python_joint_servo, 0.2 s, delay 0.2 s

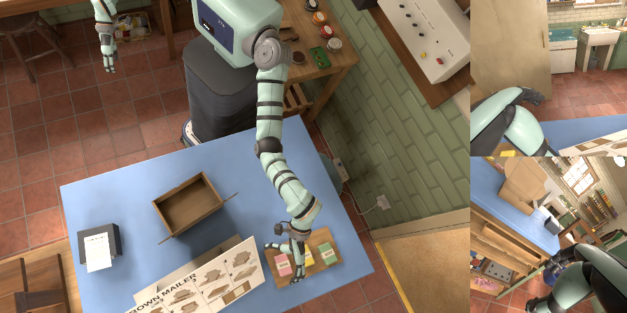R joints 20 63 -12 130 90 -74 25, 408 -212 1032, 12 12 -99, 69 70 17, 52, tips 13 7 105, 18 72 106, 3 72 105. L joints 46 44 56 74 33 -106 77, 475 710 1127, 60 -15 -78, -9 -99 12, 81, tips 13 20 98, 17 -99 98, 3 -99 99. Torso joints 307. Base. Camera 629 587 2031, -29 -20 -93, -73 68 8
right.servo_j([0.355, 1.108, -0.209, 2.270, 1.579, -1.291, 0.440])
right.gripper.move(0.052)
right.move_thumb(0.013, 0.007, 0.105)
right.move_index(0.018, 0.072, 0.106)
right.move_middle(0.003, 0.072, 0.105)
left.servo_j([0.797, 0.761, 0.972, 1.284, 0.569, -1.849, 1.339])
left.gripper.move(0.081)
left.move_thumb(0.013, 0.020, 0.098)
left.move_index(0.017, -0.099, 0.098)
left.move_middle(0.003, -0.099, 0.099)
torso.move(0.307)
base.move(0.000, 0.000, 0.000)

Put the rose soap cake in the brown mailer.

right.servo_j([0.354, 1.108, -0.209, 2.269, 1.579, -1.291, 0.439])
right.gripper.move(0.053)
right.move_index(0.018, 0.071, 0.106)
left.servo_j([0.657, 0.788, 0.899, 1.185, 0.575, -1.742, 1.103])
left.move_index(0.017, -0.098, 0.098)
left.move_middle(0.003, -0.099, 0.100)
